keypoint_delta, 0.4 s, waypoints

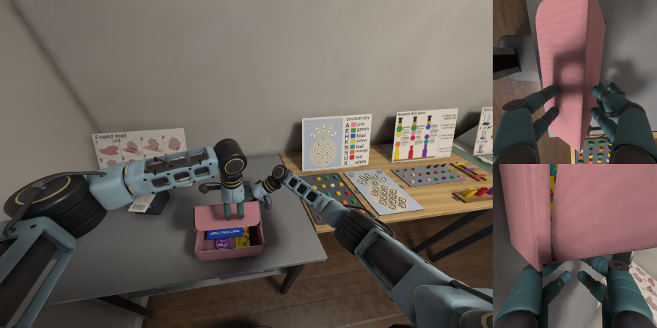R -13 605 424, -71 69 -14, -68 -72 -14, 7, tips 19 -12 131, 19 11 131, -19 11 131, -19 -11 131. L -40 461 312, -1 100 4, -11 -5 99, 47, tips 19 32 131, 19 -32 131, -19 -32 131, -19 33 132. Base. Camera 1445, 0 66 76, 100 0 0

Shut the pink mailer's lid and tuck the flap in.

R500500500503504501497497500t500500500i500500500m500500500r500500500 L508552428491456578489504589t500500500i500500500m500500500r500500500 B500500500
